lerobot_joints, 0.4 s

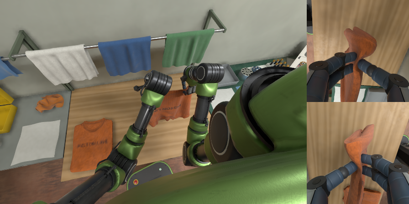R joints 30 -2 144 20 -100 162, 402 -362 1220, 8 -1 -100, -100 3 -8, 3, tips 0 -9 142, 12 11 145, -12 11 145. L joints -55 25 106 -31 -95 -147, 441 -185 1219, 8 -1 -100, 98 -16 8, 1, tips 0 8 142, 12 -9 145, -12 -11 145. Torso joints 824. Base. Head -25 60. Camera 94 -31 1813, 45 -21 -87, -42 -91 0
{"right_j1.pos": 30.3, "right_j2.pos": -1.7, "right_j3.pos": 143.8, "right_j4.pos": 19.7, "right_j5.pos": -100.1, "right_j6.pos": 162.4, "right_grip.pos": 2, "right_thumb_x.pos": 0.0, "right_thumb_y.pos": -8.7, "right_thumb_z.pos": 141.8, "right_index_x.pos": 11.5, "right_index_y.pos": 11.0, "right_index_z.pos": 144.7, "right_middle_x.pos": -11.5, "right_middle_y.pos": 10.9, "right_middle_z.pos": 144.9, "left_j1.pos": -55.4, "left_j2.pos": 24.6, "left_j3.pos": 106.2, "left_j4.pos": -30.9, "left_j5.pos": -95.3, "left_j6.pos": -146.8, "left_grip.pos": 1, "left_thumb_x.pos": 0.0, "left_thumb_y.pos": 7.7, "left_thumb_z.pos": 141.6, "left_index_x.pos": 11.5, "left_index_y.pos": -9.4, "left_index_z.pos": 144.8, "left_middle_x.pos": -11.5, "left_middle_y.pos": -10.7, "left_middle_z.pos": 145.1, "t1.pos": 824.3, "forward.pos": 0.0, "left.pos": 0.0, "turn_left.pos": 0.0, "pan.pos": -25.0, "tilt.pos": 60.0}

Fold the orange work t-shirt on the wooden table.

{"right_j1.pos": 30.4, "right_j2.pos": -1.7, "right_j3.pos": 143.9, "right_j4.pos": 19.7, "right_j5.pos": -100.2, "right_j6.pos": 162.4, "right_grip.pos": 0, "right_thumb_x.pos": 0.0, "right_thumb_y.pos": 7.6, "right_thumb_z.pos": 133.3, "right_index_x.pos": 11.5, "right_index_y.pos": -3.0, "right_index_z.pos": 138.8, "right_middle_x.pos": -11.5, "right_middle_y.pos": -3.3, "right_middle_z.pos": 138.8, "left_j1.pos": -55.4, "left_j2.pos": 24.6, "left_j3.pos": 106.4, "left_j4.pos": -30.9, "left_j5.pos": -95.4, "left_j6.pos": -146.9, "left_grip.pos": 0, "left_thumb_x.pos": 0.0, "left_thumb_y.pos": -8.3, "left_thumb_z.pos": 133.3, "left_index_x.pos": 11.5, "left_index_y.pos": 4.8, "left_index_z.pos": 138.5, "left_middle_x.pos": -11.5, "left_middle_y.pos": 4.4, "left_middle_z.pos": 138.1, "t1.pos": 824.4, "forward.pos": -0.2, "left.pos": -0.1, "turn_left.pos": 0.0, "pan.pos": -24.9, "tilt.pos": 60.0}
